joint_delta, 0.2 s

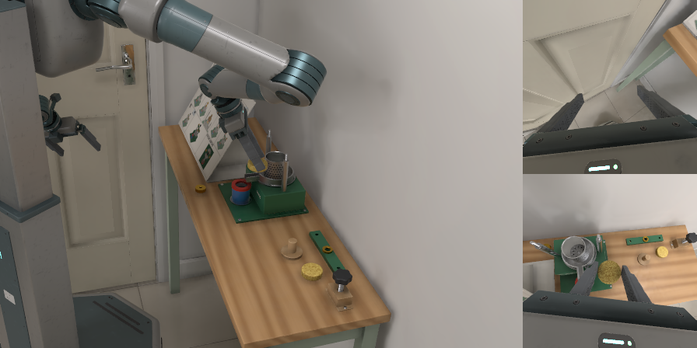R joints 50 71 -98 139 23 -91 -48, 369 -431 196, 29 -38 -88, -79 -62 0, 55. L joints -31 28 -23 114 -18 -48 -101, 317 284 -12, 58 6 -81, 47 -84 27, 128. Torso joints 929. Base. Camera -865 -1281 1059, 71 48 -52, 59 -81 5

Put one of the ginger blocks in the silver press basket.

R541492492481488554385499 L500500500499500501500500 B500500500
